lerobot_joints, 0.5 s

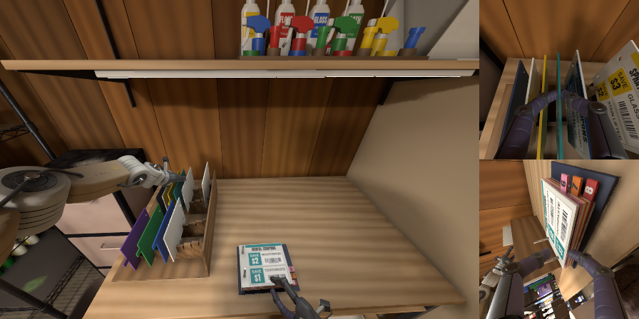R joints -6 39 -65 109 31 -13 -149, 319 -121 882, 77 49 -41, -45 -3 -89, 27, tips 0 -20 146, 0 23 147. L joints 89 18 -123 47 -23 -4 -135, 705 265 1014, 72 -9 -69, 1 -99 14, 0, tips 0 7 145, 0 -6 145. Torso joints 611. Base. Head -2 32. Camera 107 -2 1502, 85 -3 -53, -3 -100 0
{"right_j1.pos": -6.2, "right_j2.pos": 38.6, "right_j3.pos": -65.2, "right_j4.pos": 109.4, "right_j5.pos": 30.8, "right_j6.pos": -13.3, "right_j7.pos": -148.6, "right_grip.pos": 21, "right_thumb_x.pos": 0.0, "right_thumb_y.pos": -20.3, "right_thumb_z.pos": 145.7, "right_index_x.pos": 0.0, "right_index_y.pos": 23.0, "right_index_z.pos": 147.3, "left_j1.pos": 88.7, "left_j2.pos": 18.1, "left_j3.pos": -122.7, "left_j4.pos": 47.0, "left_j5.pos": -23.2, "left_j6.pos": -3.8, "left_j7.pos": -135.4, "left_grip.pos": 0, "left_thumb_x.pos": 0.0, "left_thumb_y.pos": 7.5, "left_thumb_z.pos": 145.0, "left_index_x.pos": 0.0, "left_index_y.pos": -6.4, "left_index_z.pos": 145.5, "t1.pos": 611.2, "forward.pos": 0.0, "left.pos": 0.0, "turn_left.pos": 0.0, "pan.pos": -1.9, "tilt.pos": 32.0}

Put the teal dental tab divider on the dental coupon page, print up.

{"right_j1.pos": -0.5, "right_j2.pos": 51.3, "right_j3.pos": -60.7, "right_j4.pos": 109.4, "right_j5.pos": 12.8, "right_j6.pos": 9.9, "right_j7.pos": -105.0, "right_grip.pos": 19, "right_thumb_x.pos": 0.0, "right_thumb_y.pos": -20.3, "right_thumb_z.pos": 145.7, "right_index_x.pos": 0.0, "right_index_y.pos": 20.5, "right_index_z.pos": 146.5, "left_j1.pos": 99.2, "left_j2.pos": 22.2, "left_j3.pos": -121.2, "left_j4.pos": 65.1, "left_j5.pos": -32.2, "left_j6.pos": -18.3, "left_j7.pos": -135.1, "left_grip.pos": 0, "left_thumb_x.pos": 0.0, "left_thumb_y.pos": -19.0, "left_thumb_z.pos": 128.1, "left_index_x.pos": 0.0, "left_index_y.pos": 30.2, "left_index_z.pos": 118.8, "t1.pos": 611.2, "forward.pos": 0.1, "left.pos": 0.1, "turn_left.pos": 0.0, "pan.pos": -1.8, "tilt.pos": 32.1}
